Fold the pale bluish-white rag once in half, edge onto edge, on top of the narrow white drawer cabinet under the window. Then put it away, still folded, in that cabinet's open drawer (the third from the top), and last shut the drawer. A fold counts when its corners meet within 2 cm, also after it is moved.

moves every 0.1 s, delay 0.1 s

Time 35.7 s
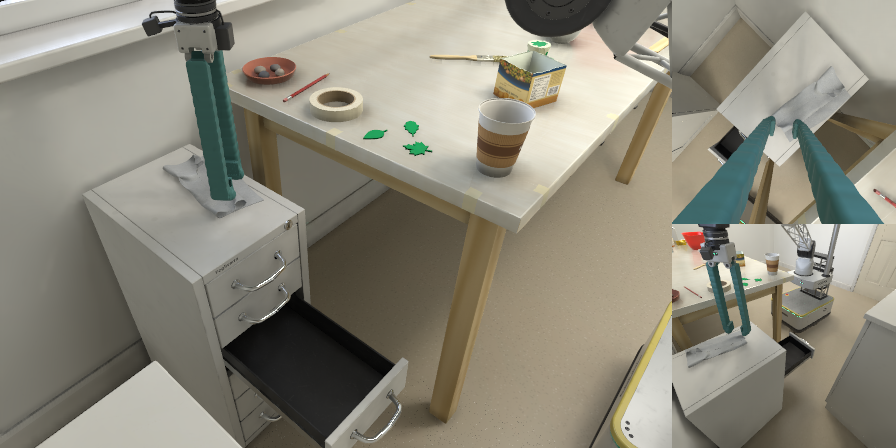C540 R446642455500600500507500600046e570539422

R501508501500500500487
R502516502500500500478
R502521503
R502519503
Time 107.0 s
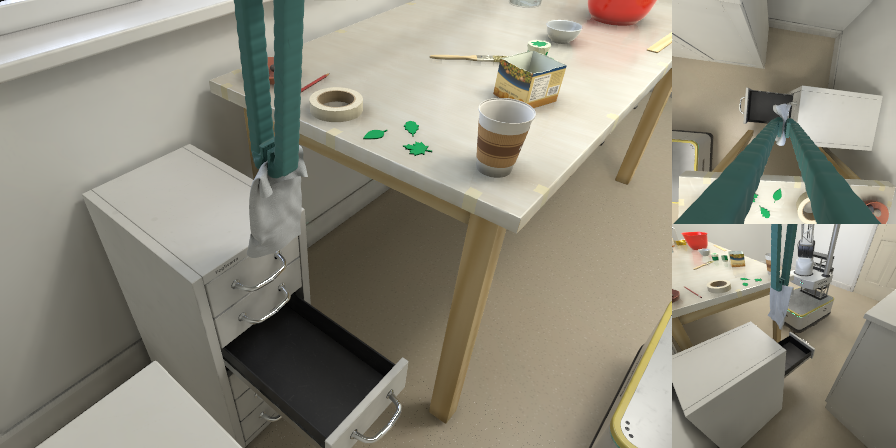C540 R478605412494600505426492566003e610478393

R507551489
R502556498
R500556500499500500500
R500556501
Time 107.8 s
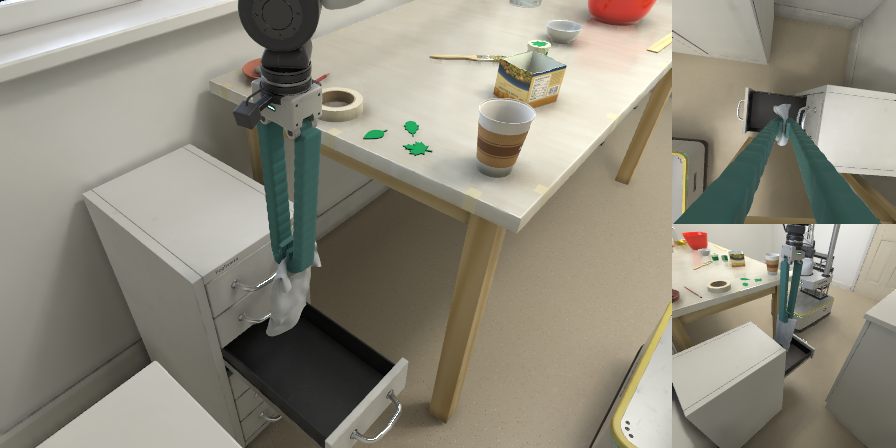C540 R482649406495600505425493566003e601486391

R492547507503500505500
R491545508504500505500
R491543508505500506500
R493543506505499506500
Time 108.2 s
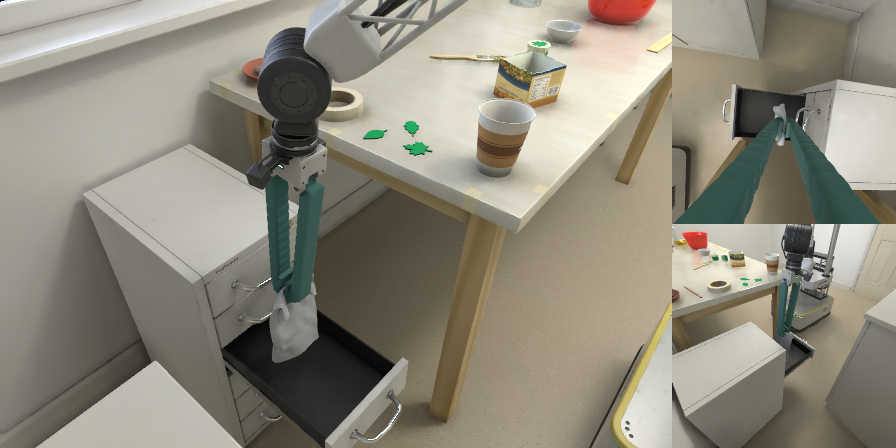C540 R479669408490599509426487566003e595493391

R496541503504500505500
R508536493502500503500
R518530484
R523524481499500500500
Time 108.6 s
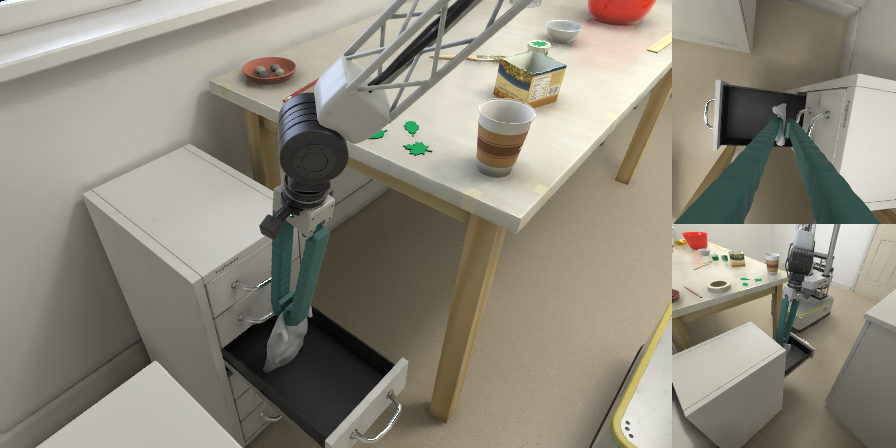C540 R478687409485598514427479565003e590498388

R523526481498500497500
R521527482497500496500
R520528482496500495500
R519527484495500495500
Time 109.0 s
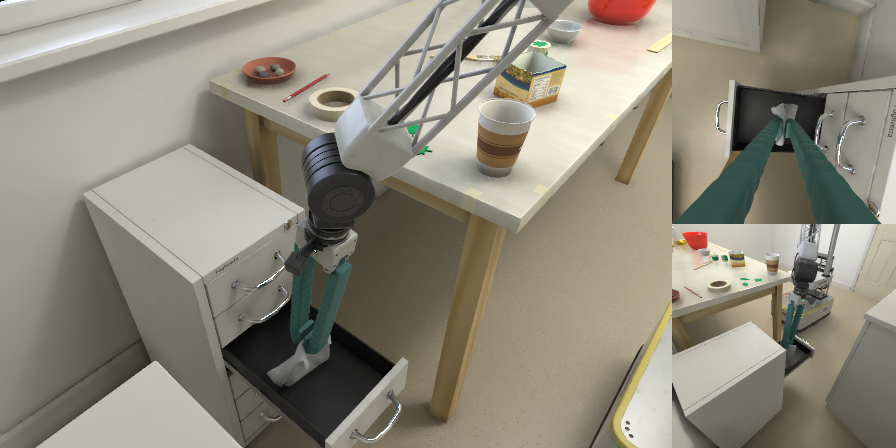C540 R487698401486598512426482565003e589500385

R519527484495500495500
R519527484495500495500
R520528483495500495500
R520527484495500495500
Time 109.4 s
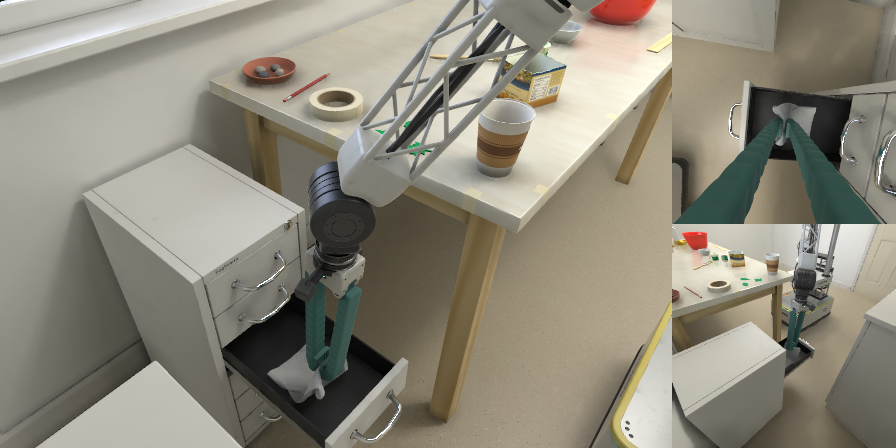C540 R495710394493600506425491566003e584506385

R518526485495500495500
R512523490
R506518495498500498500
R502509498
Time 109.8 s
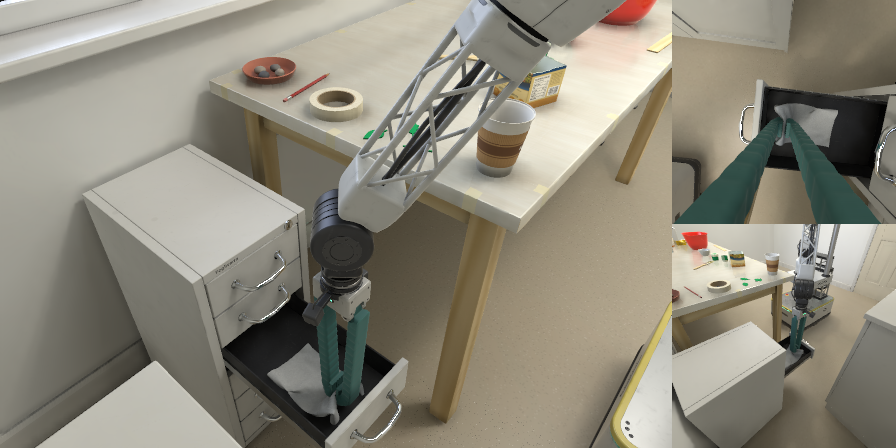C540 R502721388499600501425499566003e580512385

hold
hold
hold
hold
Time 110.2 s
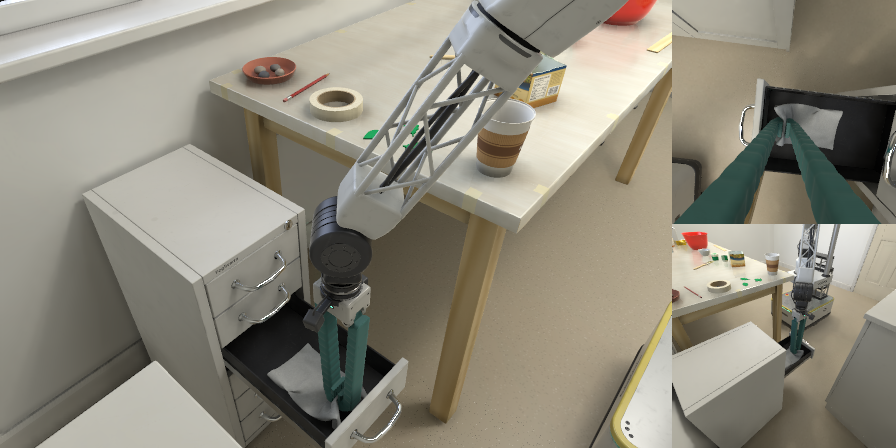C540 R503724387500600500425500566003e578514385

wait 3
R500503500
R500507500
R500509500
R500508501500500500511
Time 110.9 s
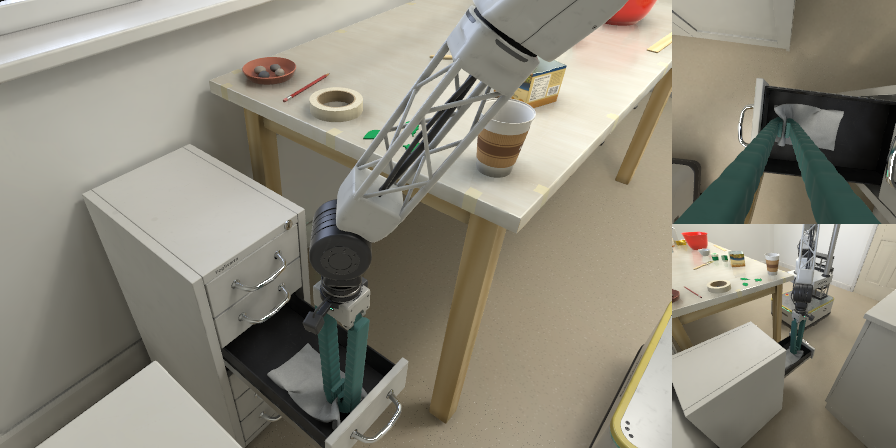C540 R503726387500600500425500566003e578515385

R498504502
R496502504500500500526
R495502505
R494501505500500500538
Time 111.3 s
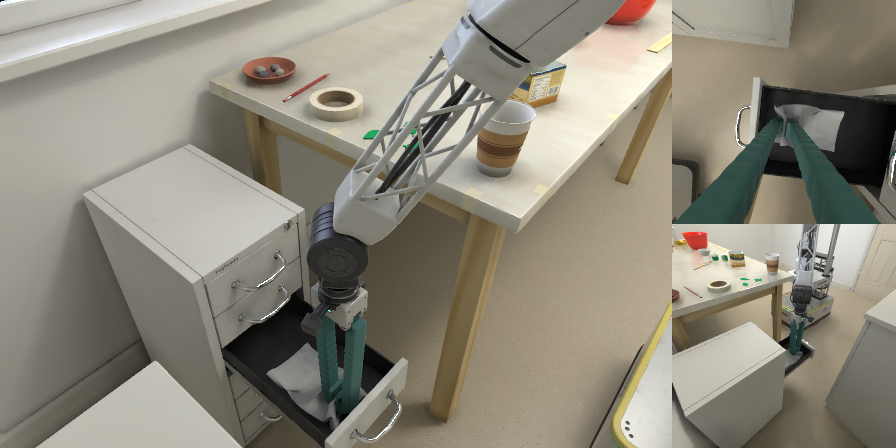C540 R502727388500600500425500566008e577517385

R494501505
R494502505500500500538
R495502505
R495502505500500500534
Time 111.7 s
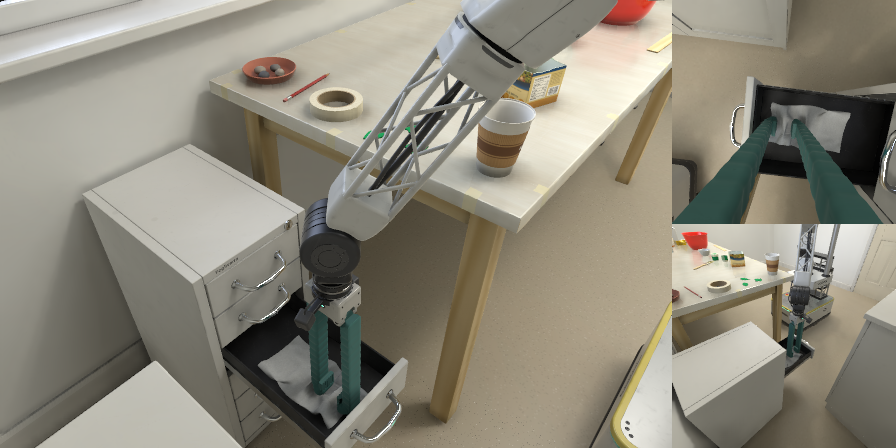C540 R499727390500600500425500566042e576518387

R494502505
R495502504
R497501503
hold
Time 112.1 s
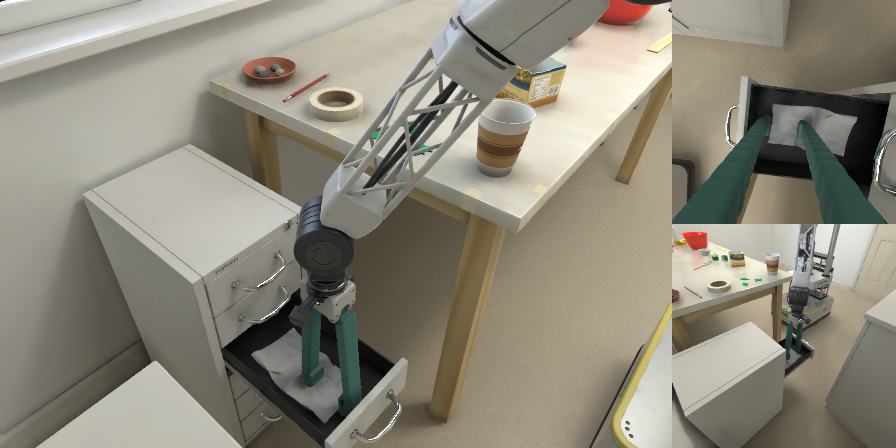C540 R497727392500600500425500566072e575520388

hold
R500499500
R500487500
R500473500500500500488
R500460501
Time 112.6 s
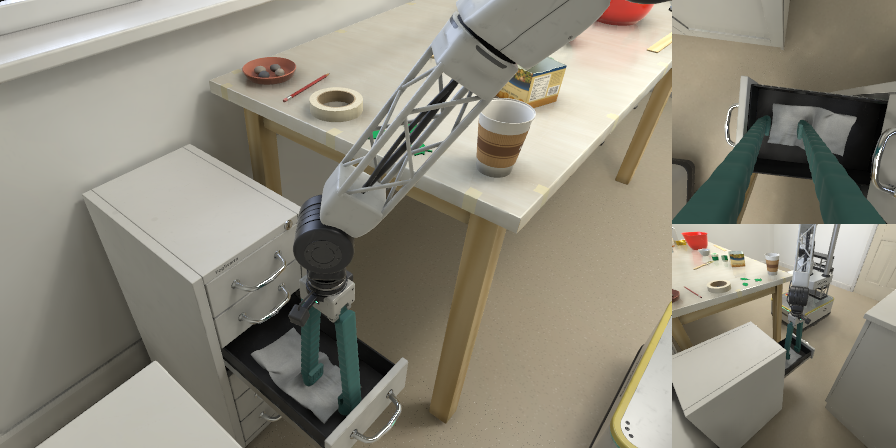C540 R497725392500600500425500566072e576519388

R501457500500500500475
R504455498
R508457493500500499473
R519468485
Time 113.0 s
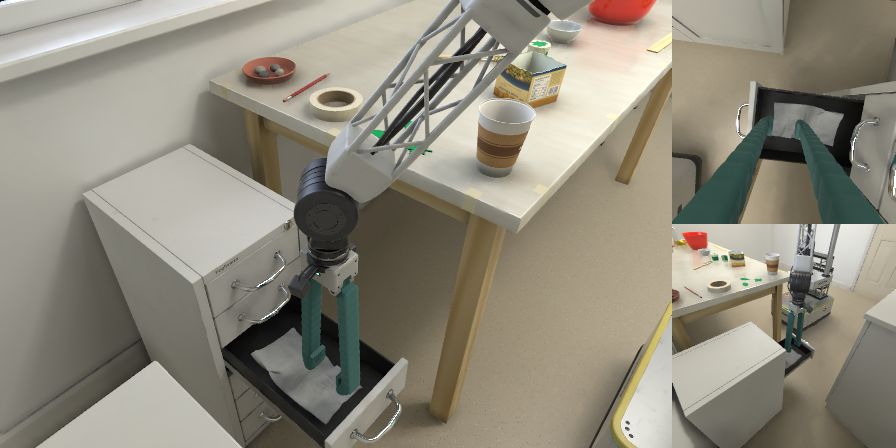C540 R497708392499600500425499566055e584507387

R530481476500500499484
R537492471
R539497470499500499493
R539500470499500499500
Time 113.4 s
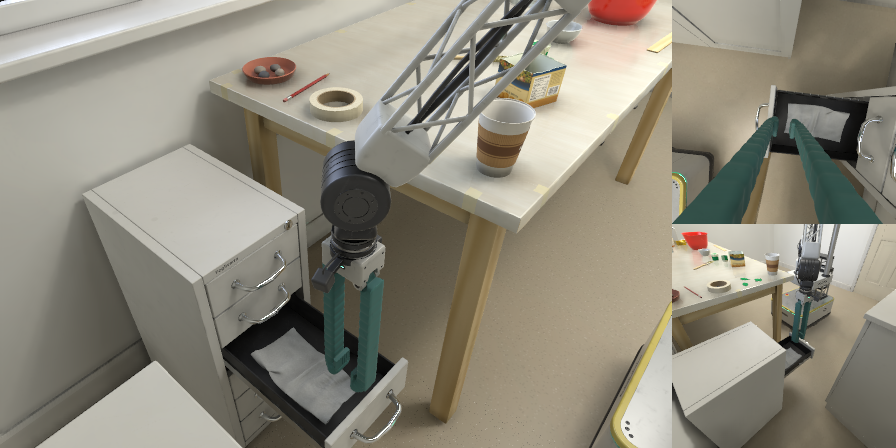C540 R508699383499600501425499566030e593495382

R537500472499500499495
R529499478
R520500485
R510500493
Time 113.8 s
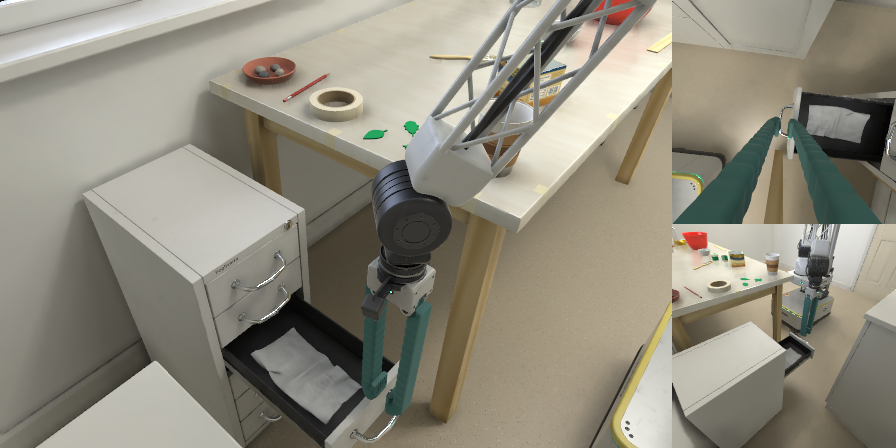C540 R523699372499600500425499566020e599488375

hold
hold
R500500500500500499500
hold
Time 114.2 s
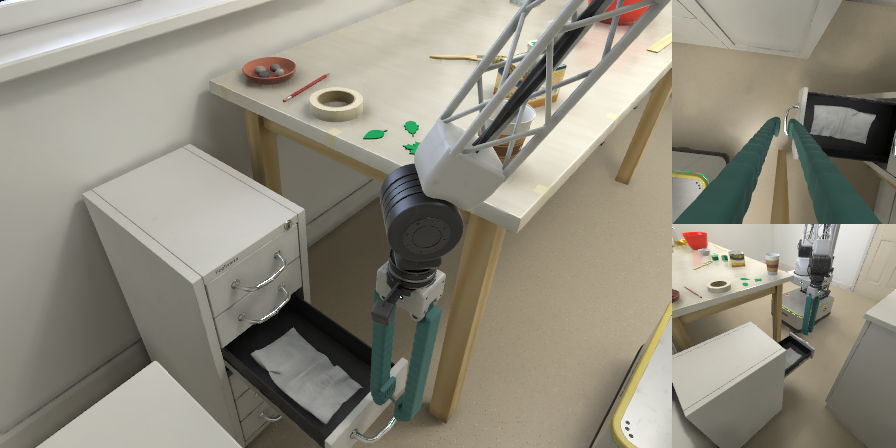C540 R526699370500600500425500566020e600488374

hold
R508507493501500501494
R517516485501500502488
R523525480502500503500
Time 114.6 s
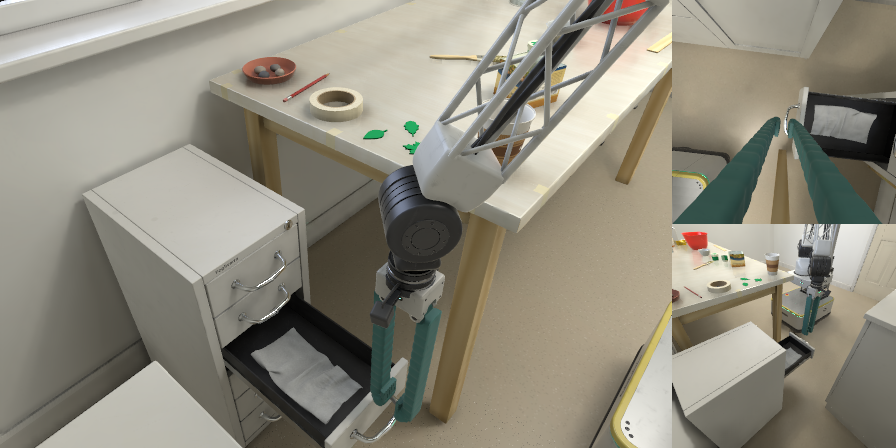C540 R527700369500600500425500566020e599488373

R523529481502500503480
R518536484502500502500
R510539491502500502500
R504538497502500502500
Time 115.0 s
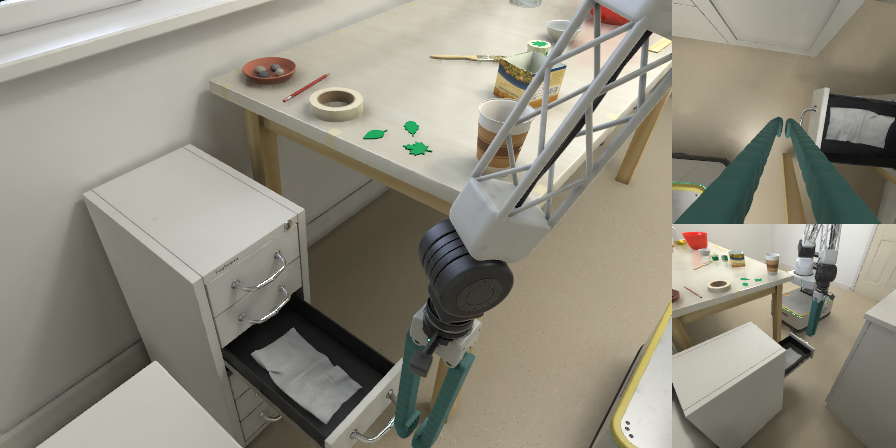C540 R535712361496600504425494566002e597492364

R501530500
R501518500500500501500
hold
hold
